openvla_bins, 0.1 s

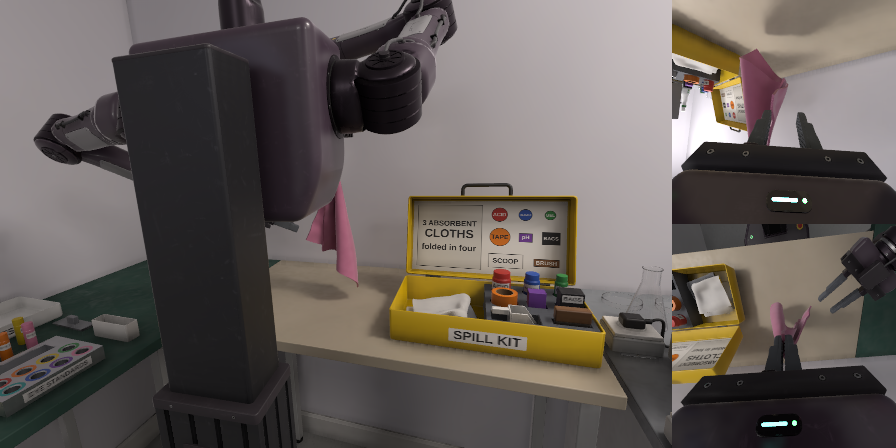R -12 -160 977, 2 99 14, -93 -3 36, 3. L -127 6 1025, 83 34 45, -41 -17 90, 36. Base. Camera 450, -5 -97 -22

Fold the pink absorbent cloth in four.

128 128 128 128 128 128 0 128 128 128 128 128 128 83 128 128 128
